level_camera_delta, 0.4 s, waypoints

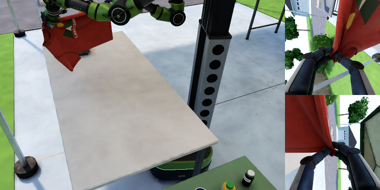R -229 502 1579, -66 18 73, -12 -98 14, 0, tips 0 -8 144, 12 4 146, -12 3 146. L -540 500 1298, -59 47 65, 32 88 -35, 0, tips 0 7 144, 12 -7 146, -12 -7 146. Base. Camera 912, 0 62 78, 100 0 0

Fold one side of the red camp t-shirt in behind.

R501500500t500527483i500476486m500478487 L500500500500500500500t500472482i500523487m500523488 B471525376
